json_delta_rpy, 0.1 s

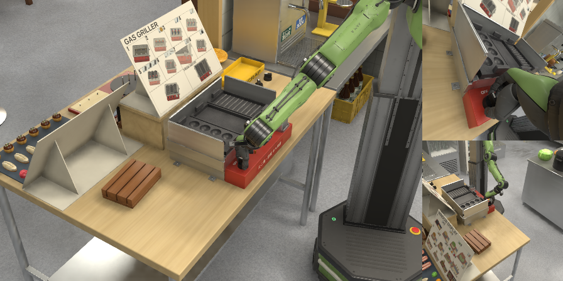R 381 -568 898, 1 0 -100, -93 -38 -1, 28, tips 15 24 124, 23 67 125, 6 68 124, -10 43 55. Base. Camera 1734 -398 2008, -78 -16 -60, -20 98 0

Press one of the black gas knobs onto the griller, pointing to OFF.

{"arm": {"position": {"x": 0.1, "y": -0.1, "z": -0.6}, "grip": 0.14, "thumb": {"thumb_x": 1.0, "thumb_y": 3.0, "thumb_z": -2.0}, "index": {"index_x": 0.0, "index_y": -2.0, "index_z": -1.1}, "middle": {"middle_x": 0.0, "middle_y": -1.1, "middle_z": -1.3}}}
